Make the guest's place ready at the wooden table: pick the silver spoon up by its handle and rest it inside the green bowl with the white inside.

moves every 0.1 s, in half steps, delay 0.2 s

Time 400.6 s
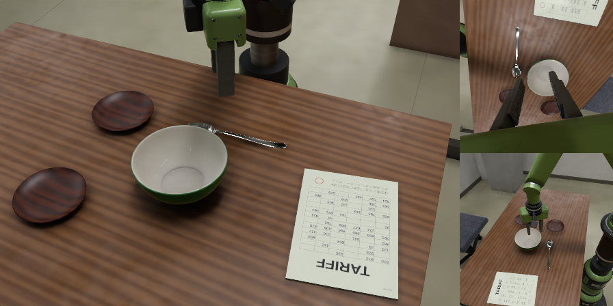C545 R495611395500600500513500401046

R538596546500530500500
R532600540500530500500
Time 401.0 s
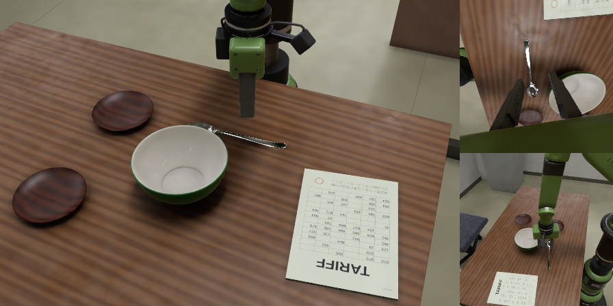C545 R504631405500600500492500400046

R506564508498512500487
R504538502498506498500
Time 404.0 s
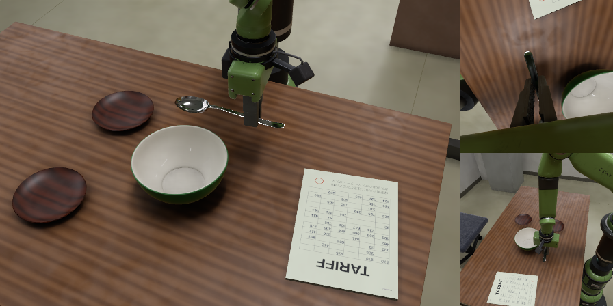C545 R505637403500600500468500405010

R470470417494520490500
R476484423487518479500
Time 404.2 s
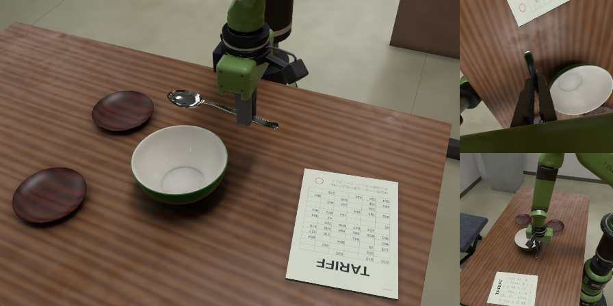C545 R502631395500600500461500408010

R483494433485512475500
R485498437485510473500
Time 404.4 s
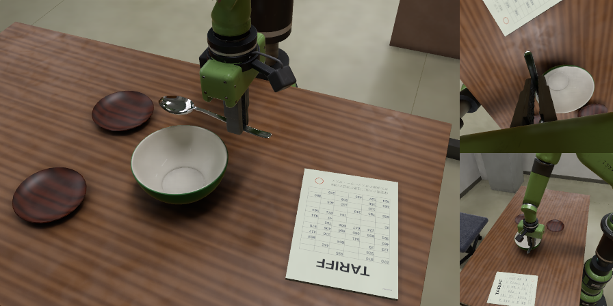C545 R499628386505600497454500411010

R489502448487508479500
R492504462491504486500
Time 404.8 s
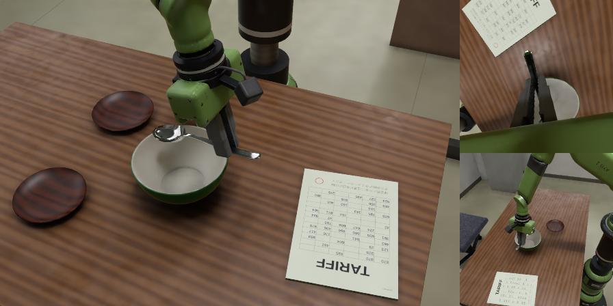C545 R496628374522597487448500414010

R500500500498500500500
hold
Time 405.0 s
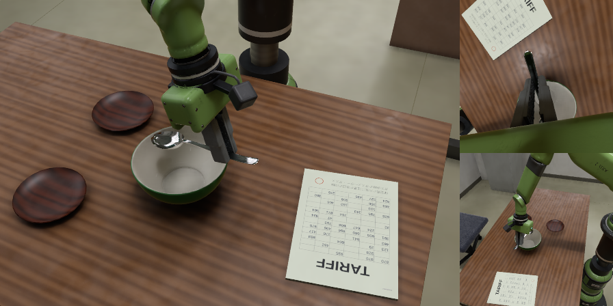C545 R496628373523596486448500415010

R500500502500500500500
hold
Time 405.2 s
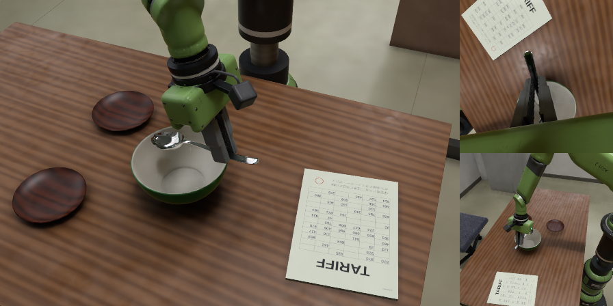C545 R496628373523596485448499415010

hold
R500506500498500496500
R502514498495500490500
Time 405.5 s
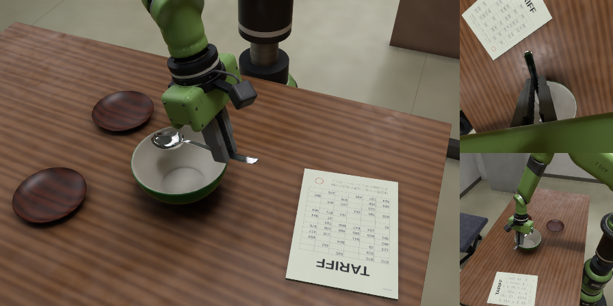C545 R496628373523596485448500415010

R506524498491500482500
R508528496487500477500
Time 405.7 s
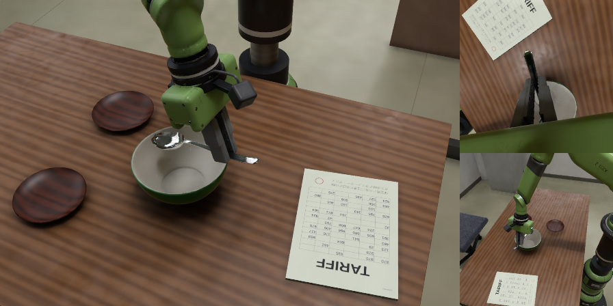C545 R496628373524596485448500415010

R508528496485500477500
R506526496485500479500
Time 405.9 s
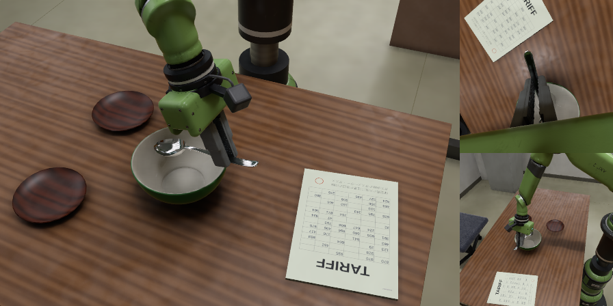C545 R496631373530594482448500415010

R504522496489500485500
R502518498494500492500
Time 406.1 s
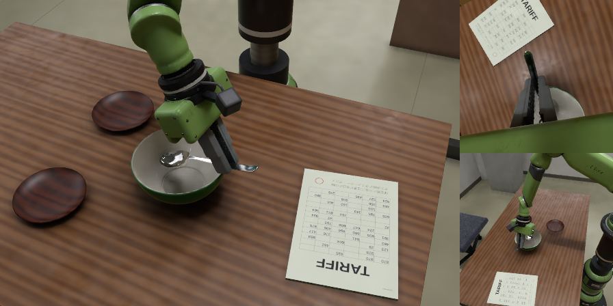C545 R497634372538590477448501415010

R500510500
hold
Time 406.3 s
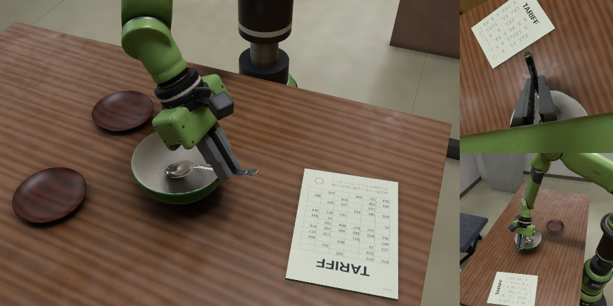C545 R498636372544586473448500415010

R500500500500500500500
hold
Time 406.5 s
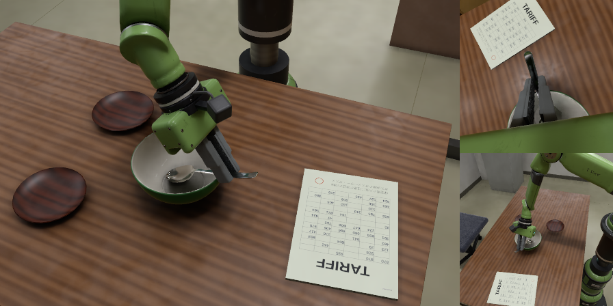C545 R498638372545585472448500415010

R500500500500500498526
hold
R500500500500500500500
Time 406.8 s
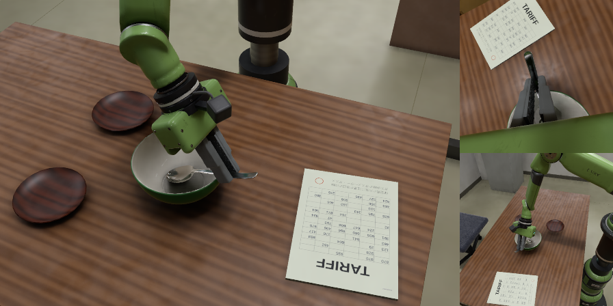C545 R498638372545585472448500415010

hold
hold
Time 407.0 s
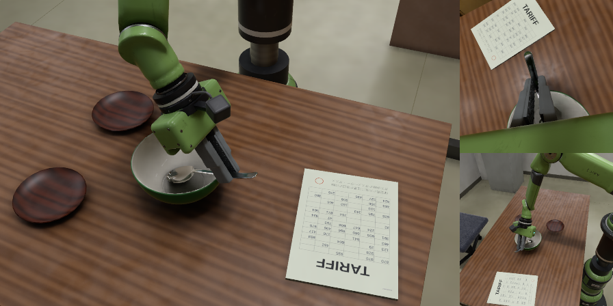C545 R498638372545585472448500415010

hold
R500498500
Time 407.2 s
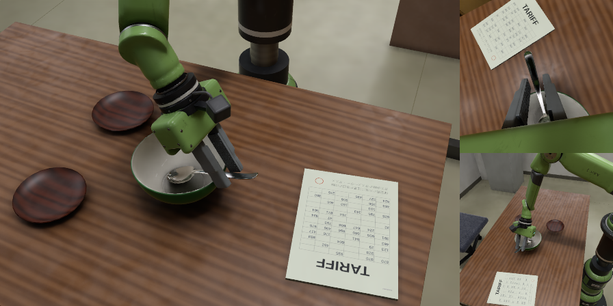C545 R498638372545585472448500415031

R500486500
R500468500
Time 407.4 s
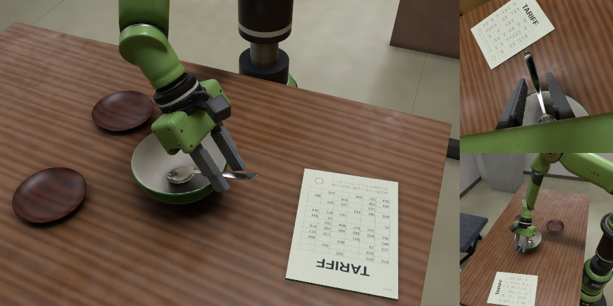C545 R498638372545585472448500415036

R500440500
R500416500
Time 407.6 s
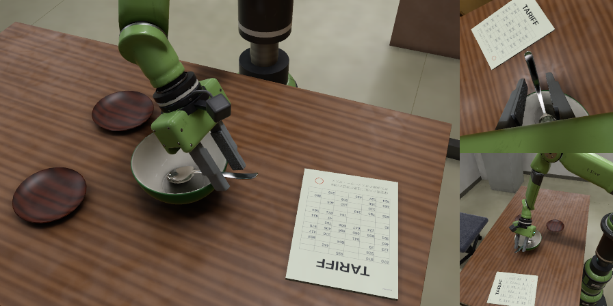C545 R498637372545585472448500415036

R500400500
R500400500
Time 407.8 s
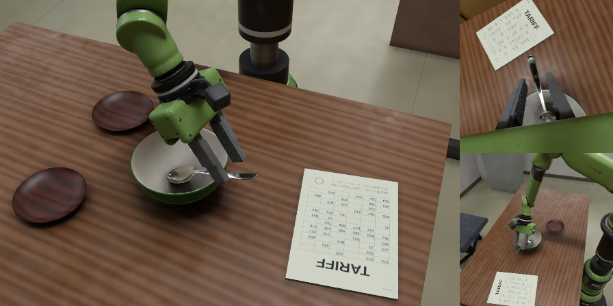C545 R498631372545585472448500415036

R500422500
R500446500
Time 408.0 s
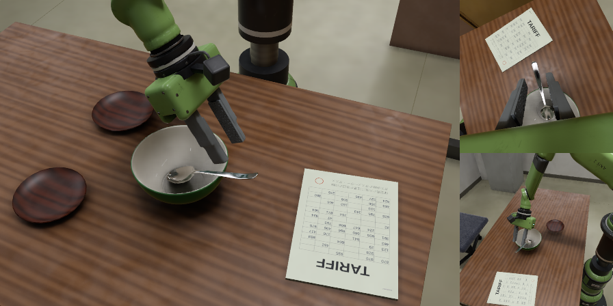C545 R498620372545585472448500415036

R502472500
hold
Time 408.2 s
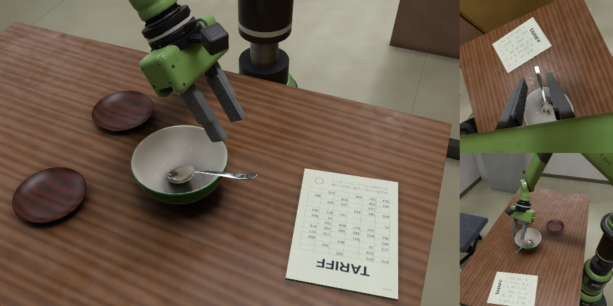C545 R497611372545585472447499415036

hold
R500500500
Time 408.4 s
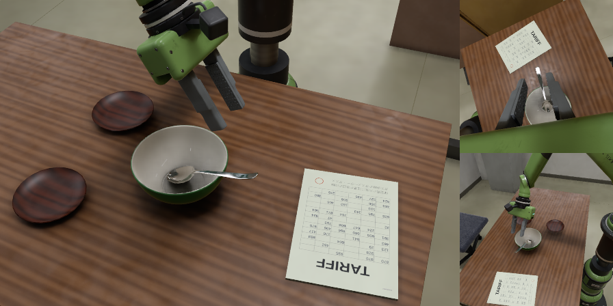C545 R497608372545585472448500415036

hold
hold
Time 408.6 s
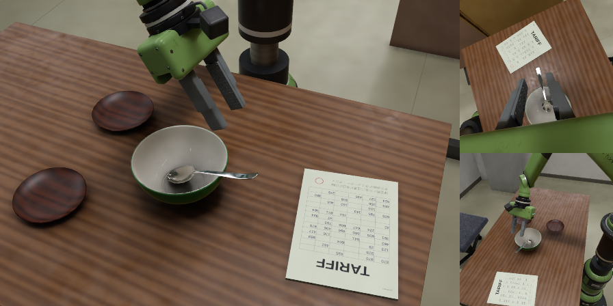C545 R498608372545585472448500415036

hold
hold
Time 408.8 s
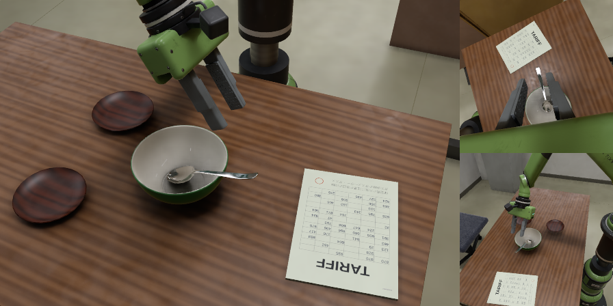C545 R498608372545585472448500415036

hold
hold
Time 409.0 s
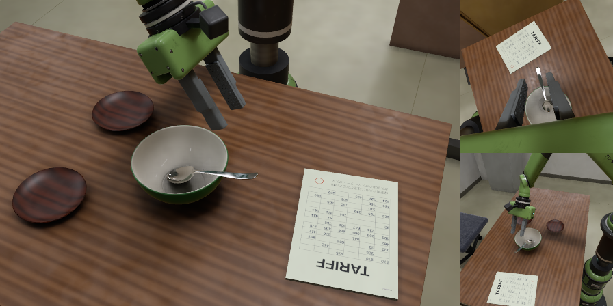C545 R498608372545585472448500415036

hold
hold
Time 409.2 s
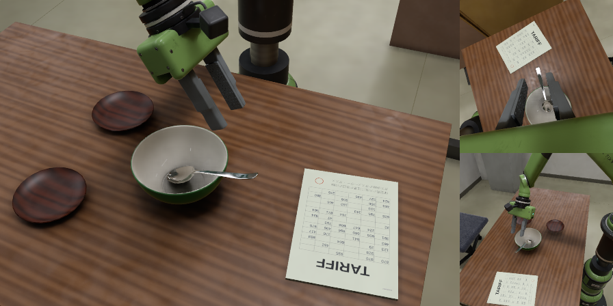C545 R498608372545585472448500415036

done
